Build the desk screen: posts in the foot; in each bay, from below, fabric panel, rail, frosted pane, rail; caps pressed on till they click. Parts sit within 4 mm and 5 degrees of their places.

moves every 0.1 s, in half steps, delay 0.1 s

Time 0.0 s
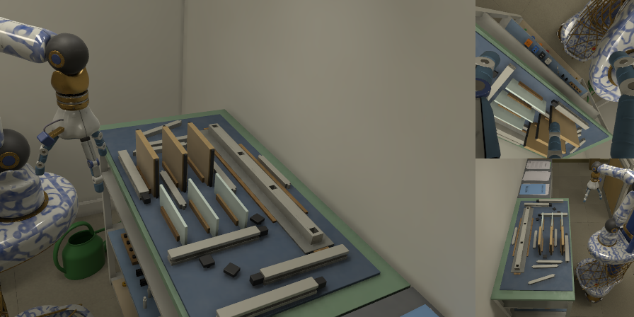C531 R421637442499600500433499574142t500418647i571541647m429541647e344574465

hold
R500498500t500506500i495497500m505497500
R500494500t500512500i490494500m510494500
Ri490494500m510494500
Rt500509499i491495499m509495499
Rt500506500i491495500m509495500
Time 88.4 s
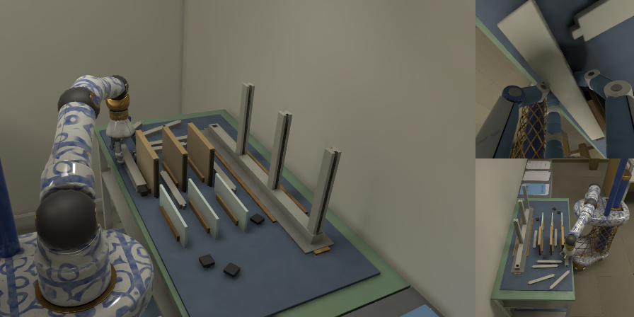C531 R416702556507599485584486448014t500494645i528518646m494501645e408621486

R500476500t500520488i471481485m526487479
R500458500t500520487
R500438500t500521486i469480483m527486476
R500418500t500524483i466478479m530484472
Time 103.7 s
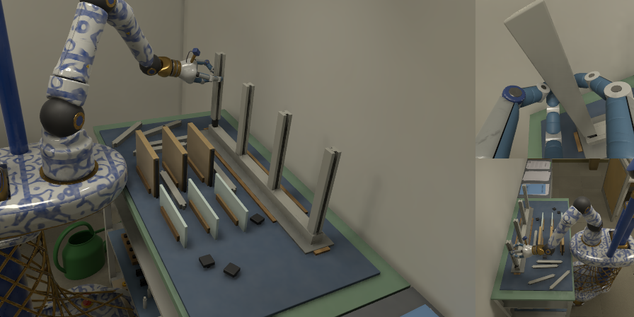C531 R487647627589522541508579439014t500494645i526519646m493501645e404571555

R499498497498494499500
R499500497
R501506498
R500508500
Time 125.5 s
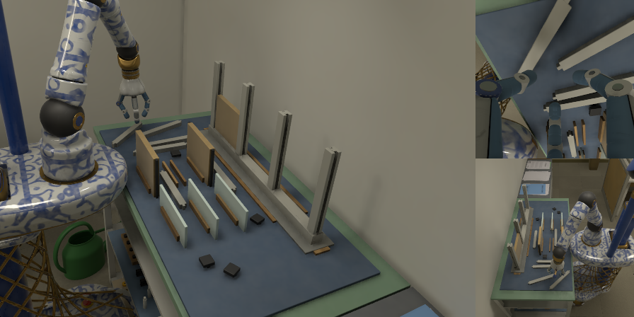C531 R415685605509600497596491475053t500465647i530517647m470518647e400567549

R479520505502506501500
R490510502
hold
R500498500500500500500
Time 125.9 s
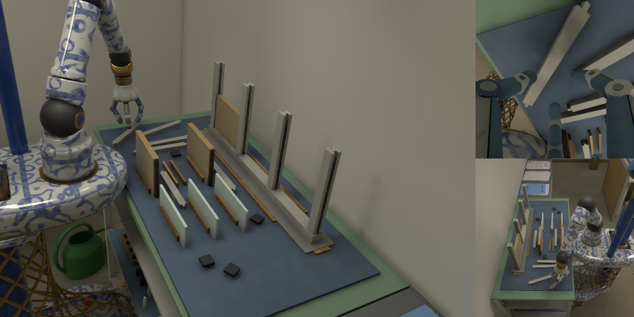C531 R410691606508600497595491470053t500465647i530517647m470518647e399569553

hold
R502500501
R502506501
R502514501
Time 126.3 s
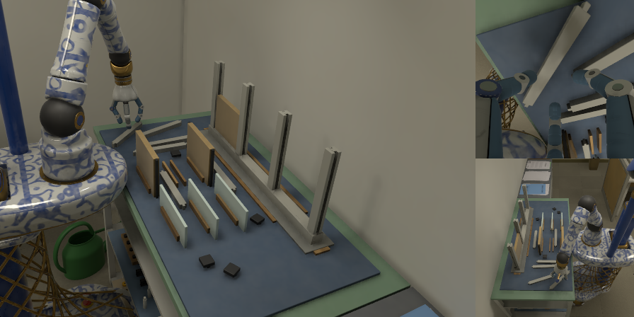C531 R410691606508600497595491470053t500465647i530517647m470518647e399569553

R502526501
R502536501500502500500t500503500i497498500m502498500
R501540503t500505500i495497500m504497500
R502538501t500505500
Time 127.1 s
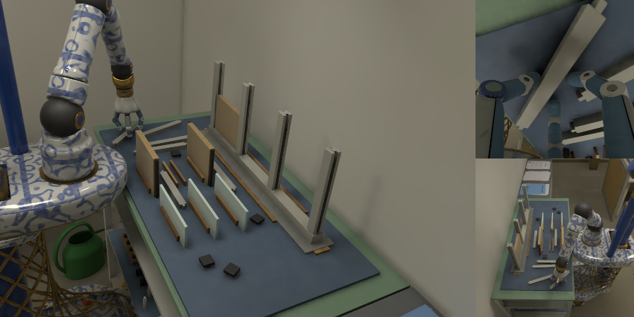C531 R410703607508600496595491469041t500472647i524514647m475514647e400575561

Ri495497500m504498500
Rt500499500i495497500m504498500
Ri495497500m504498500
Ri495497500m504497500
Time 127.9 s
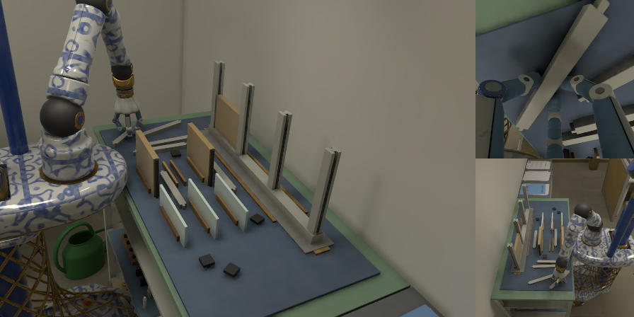C531 R410703607508600497595491469026t500471646i513508647m484509647e400575561

Rm505498500
Ri495497500m505497500
Ri494496499m505497500
Ri494495499m505497500
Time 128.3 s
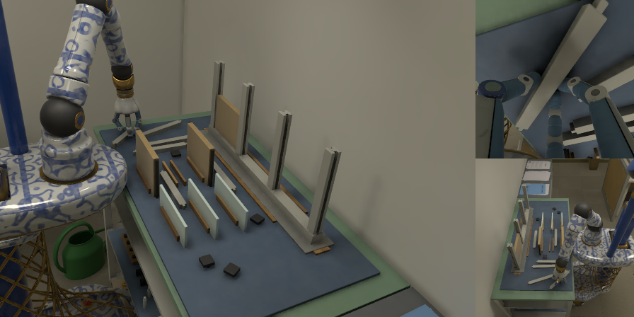C531 R410703607508600497595491469020t500471647i510507648m489507647e400575561

Rm505496499
Rm506496499
Rt500507498i490493493m509494494
Rt500520492i476485480m523486482
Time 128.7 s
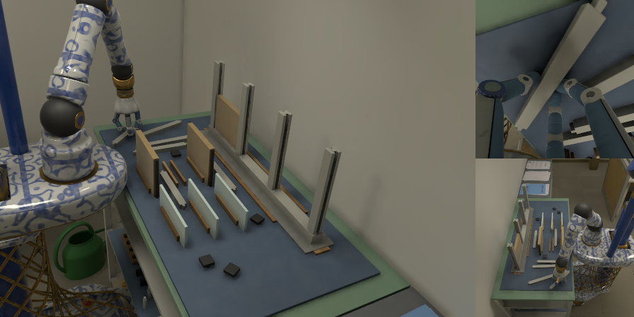C531 R411703607508600497595491469016t500470647i507505648m492505648e400575561

Rt500531485i465479465m533480467
Rt500533483i464478462m535480464
Rm534480465
hold
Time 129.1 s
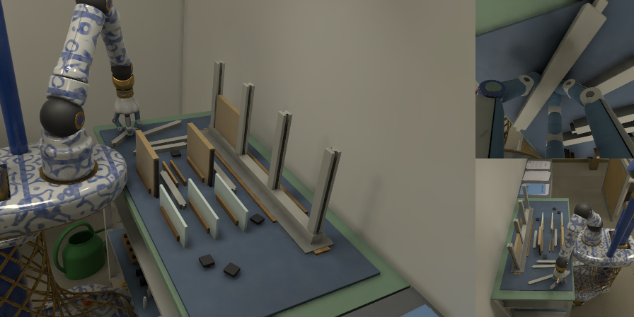C531 R410703607508600497595491469011t500472646i504503646m495503646e400575561

R500498500t500532483
R500488500
R502476501
R505458498500498500500
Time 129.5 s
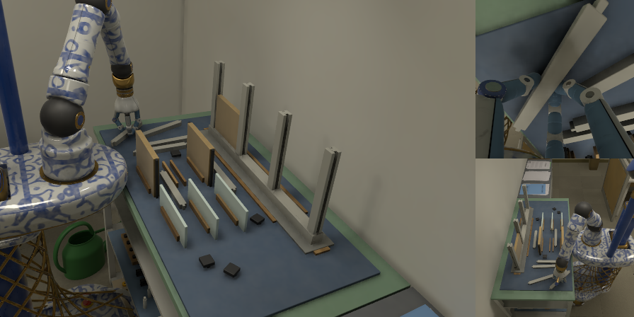C531 R410702607508600497595491469011t500472646i504503646m495503646e400574561

R514440499500496500500
R528426499500494500500
R542418498500490500500
R559418495498486499500
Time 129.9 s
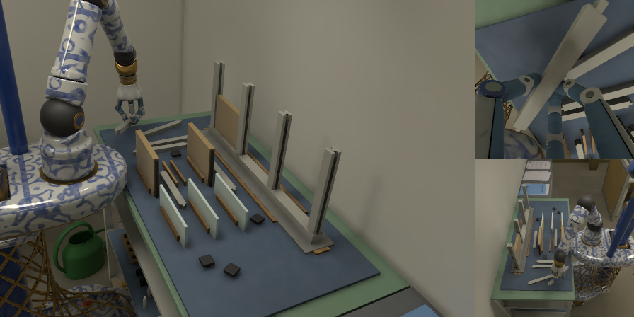C531 R415687607508600498596491473011t500472646i504503646m495503646e400569552

R574420494498484499500
R580424495498480499500
R582426494498480499500
R585426493498480499500
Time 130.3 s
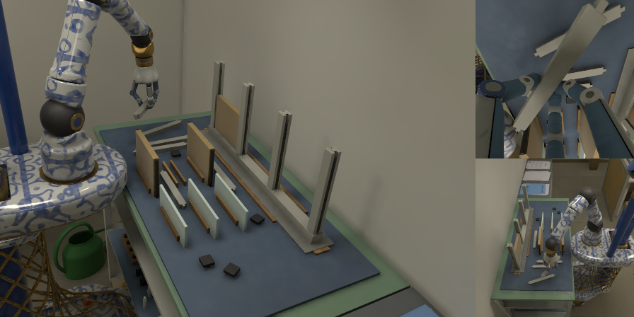C531 R429672606509600498598491485011t500472646i504504646m495503646e403564542

R587426494500480500500
R587428494501480498500
R585428493499480497500
R584426495498480499500
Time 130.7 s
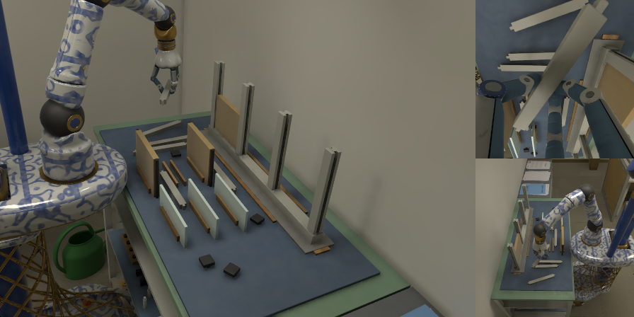C531 R450653604509600500600491502011t500472646i504504646m495503646e407563538

R587426494498480499500
R587428494501480498500
R585428493501480498500
R588432493499478497500
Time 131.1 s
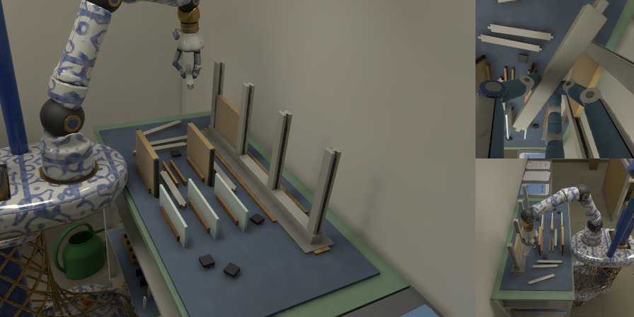C531 R469637603509600502598491518011t500472646i504504646m495503646e413565538

R591442495499478497500
R596454495501478498500
R596466495501478498500
R584482495501480498500
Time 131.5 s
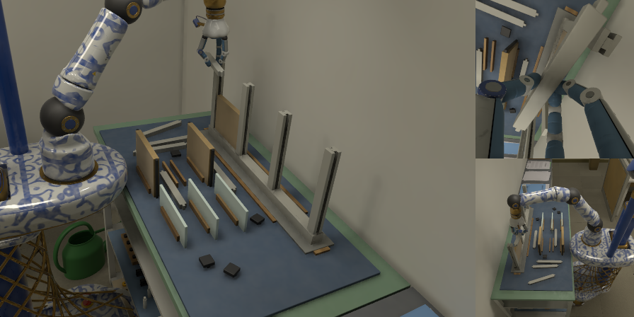C531 R490624602509600504593490535011t500472646i504504646m495503646e425572542

R570492497501484498500
R548498499499490497500
R532500499499494497500
hold
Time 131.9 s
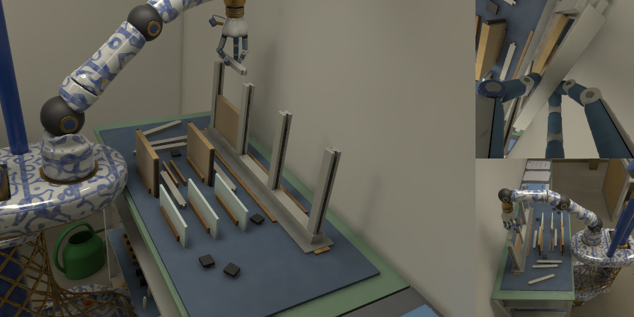C531 R503622601509599505589490545011t500472646i504504646m495503646e438584548

R504500500
R500500500
hold
R500502500
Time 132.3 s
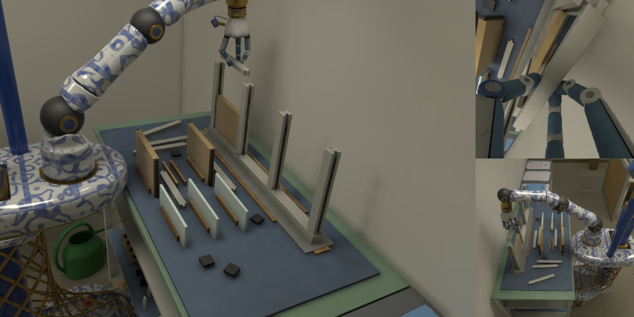C531 R505622601510599505588489545011t500472646i504504646m495503646e439586549

R498510499497498501500
R498518499493496501500
R500518500495498502500
R500514500496500503500
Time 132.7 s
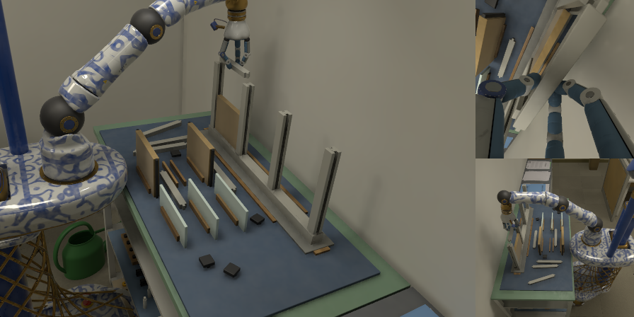C531 R505625601509600502588491547011t500472646i504504646m495503646e439586549

R501514498498500504500
R500512500
R498510504499500502500
R497508505
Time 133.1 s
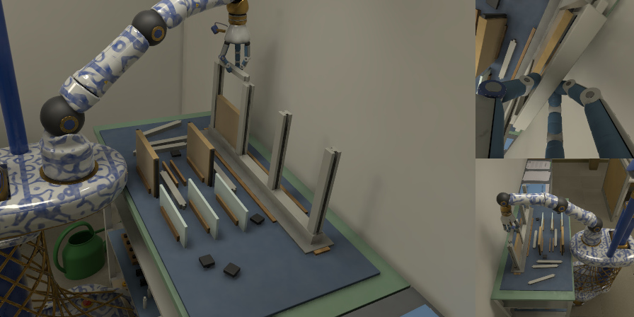C531 R505628601507600501588493547011t500472646i504504646m495503646e440588550

R497510505499500502500
R499510502501500503500
R501508498502500505500
R503506495502500505500
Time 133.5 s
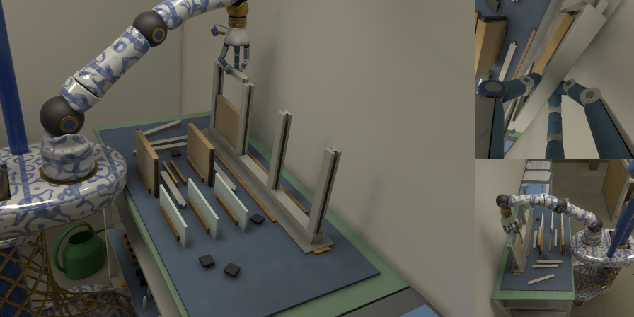C531 R504631602505600501588495547011t500472646i504504646m495503646e441588551

R502502496503500504500
R501500498
hold
hold
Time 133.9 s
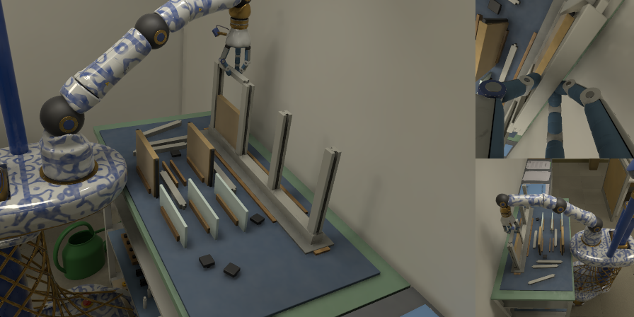C531 R505631601503600502588496547011t500472646i504504646m495503646e442590550

R500508500
R500520500501500503500
R500536500500500504500
R500552500500500504500
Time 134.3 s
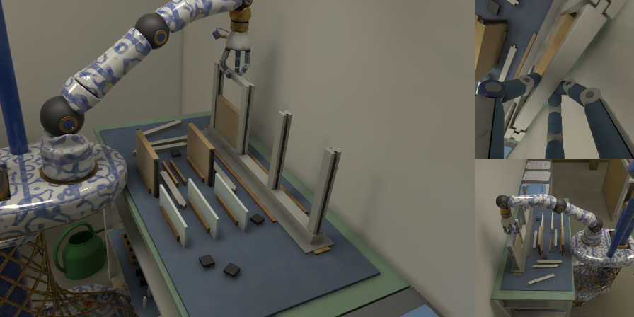C531 R505635601502600502588498547011t500472646i504504646m495503646e442590550

R500564500
R501568498499500502500
R501564498e507500490
R500556500
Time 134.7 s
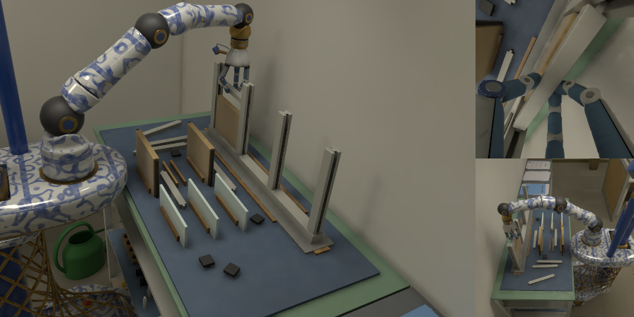C531 R505649601499600501588500547011t500472646i504504646m495503646e442589549

R498540499
R498526499
R500514500
R500510500
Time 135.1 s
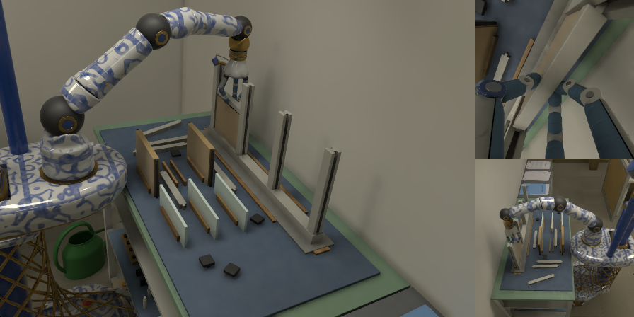C531 R505658601500600501588500547011t500472646i504504646m495503646e443589547

hold
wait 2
R500502500t500517493i480488484m520489485
R500504500t500499500i499500500m501500500
Ri501500500m499500500
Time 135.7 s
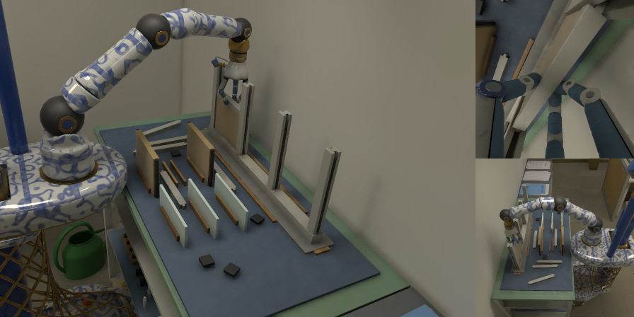C531 R505659601500600501588500547011t500472646i504504646m494504646e443589548

Rt500499500i501500500m499500500
Rt500499500i501500499m499500499
Rt500498500i502501499m498501499
Rt500491500i511506500m489506500
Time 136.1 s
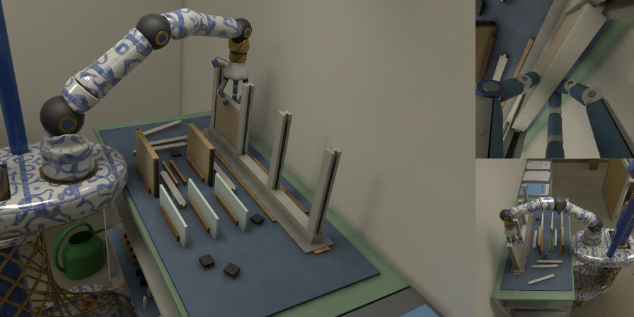C531 R505659601500600501588500547016t500469646i506505647m492505646e443589548

Rt500484500i524513499m479511501
Rt500488500i524512500m480511501
Rt500495500i516508500
Rt500502500i506503500
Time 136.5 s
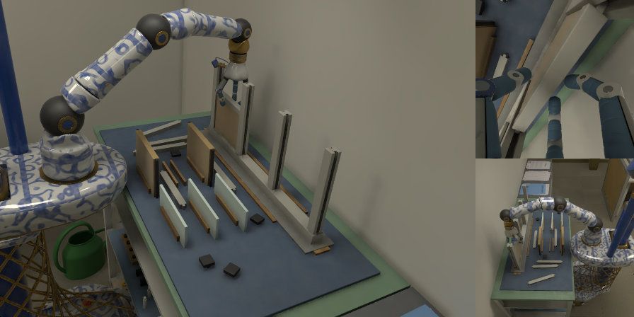C531 R505659601500600501588500547050t500456646i524514646m477513647e443589548

R500492500t500504500
R500480500t500501500m501500500
R499464497t500504500i495497500m505497500
R499446493t500509500i491495500
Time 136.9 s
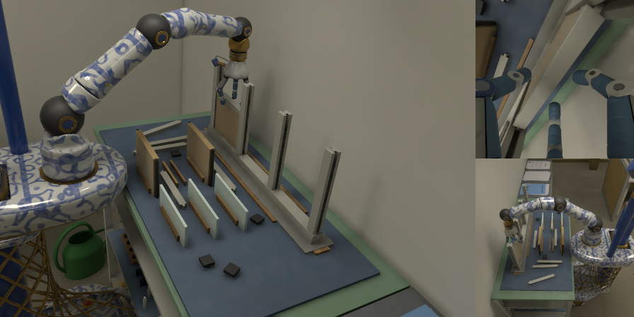C531 R505657601500600501588500547058t500458646i530517646m471517647e443589548

R500426487t500512500m505497500
R500410479t500512500i496498500m505497500
R497408467501500498500t500506500m502499500
R497416451t500508497i488493495m513492495
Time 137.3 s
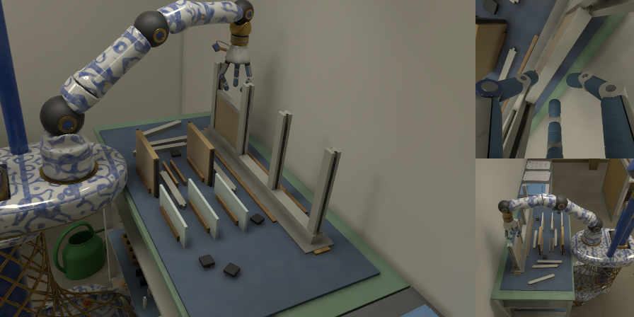C531 R505641599500600502588499547040t500469646i522513646m476514647e442587546

R496430435501500498500t500502500i499499500m502499500
R495450420501502498500t500504499i496498499m505497498
R490474408500502496500t500512496i488493494m513493493
R486494399500500496500t500500501i503502502m497502501
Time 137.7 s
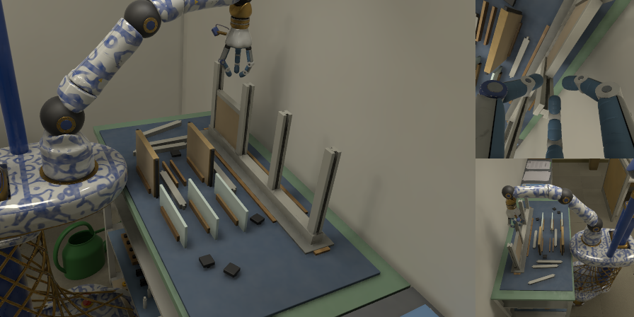C531 R504626585502600503588497547028t500474646i518510645m482510645e437577537

R484514398502500496500t500501500i499499500m501500500
R483530400501500498500t500495503i509505504m490506505
R479542405499500497500
R475552407499500497500
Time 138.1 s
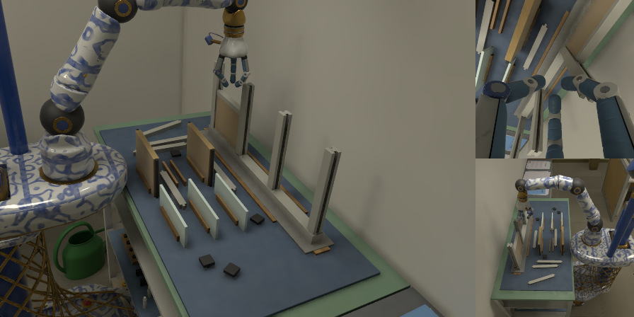C531 R501629563505600505588493547023t500478645i516509645m484509645e425566523

R473556411501500498500
R470558411502500496500
R468560412
R464558410499502497500
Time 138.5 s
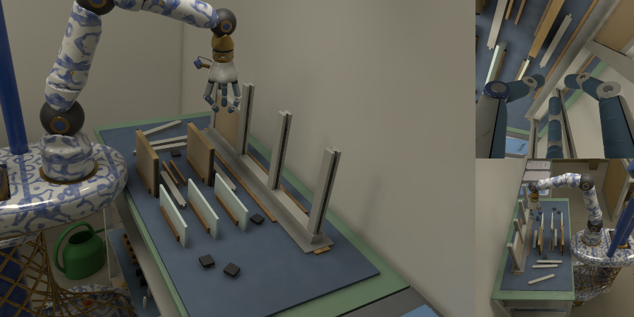C531 R496640545508600506588491547031t500476646i520512646m480512647e414561516

R463556412499502497500
R461554411499500497500
R460554413499500497500
R459554412501500498500
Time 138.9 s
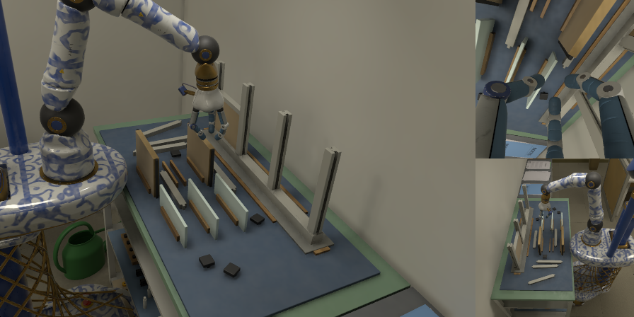C531 R486655523511599507588488546031t500476646i520512646m480512647e406558511

R456554413501500498500
R454554412499502497500
R455552415499502497500
R458552421
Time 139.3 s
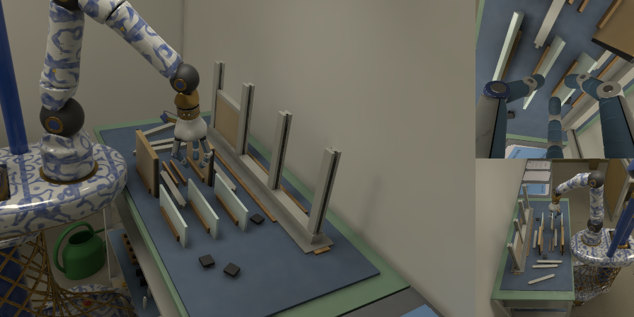C531 R477667503513599508588485545031t500476646i520512646m480512647e403558508

R465548434501500498500
R472542446
R479532464498500499500
R488522480
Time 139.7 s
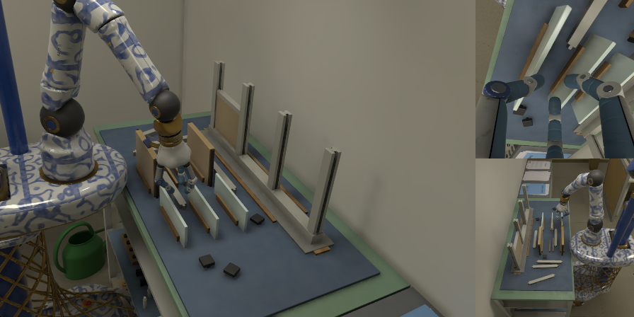C531 R469678488515598509587483545031t500476646i520512646m480512647e406559504

R496512491
hold
hold
R500500500
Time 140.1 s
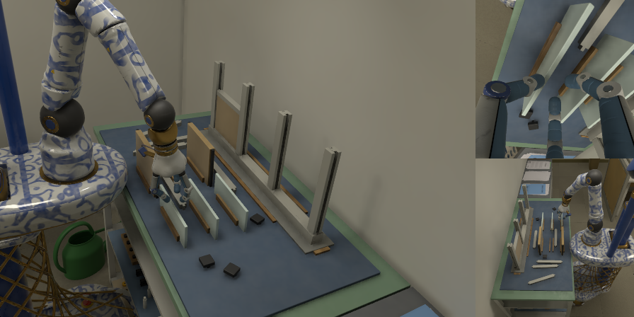C531 R467681485515599508587483545031t500476646i520512646m480512647e408559503

R500508500
R500518500
R501530498
R499542497t500502500i499499500m502498500
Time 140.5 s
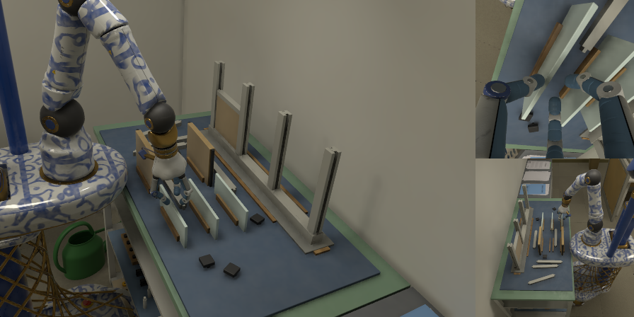C531 R467684485515599508587483545031t500476646i520512646m480512647e410560503

R498548499t500505500i497498500m504497500
R500544500
R499534502t500504500i497498500m505498500
R499520502t500504500i497498500m505498500
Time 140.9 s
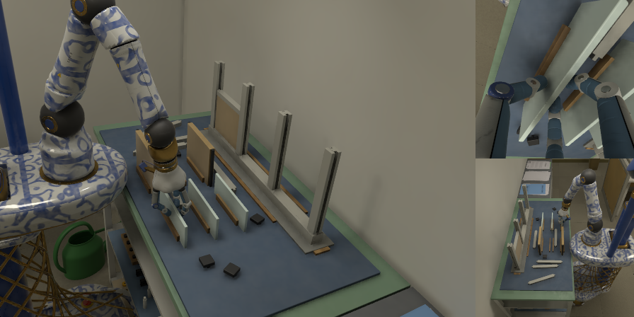C531 R467693485515599508588483545025t500480646i518510646m482510647e418563499

R500508500t500504500i497498500m505498500
Rt500504500i496498500m505497499
Rt500499500i496498500m505497500
Ri496498500m504497500
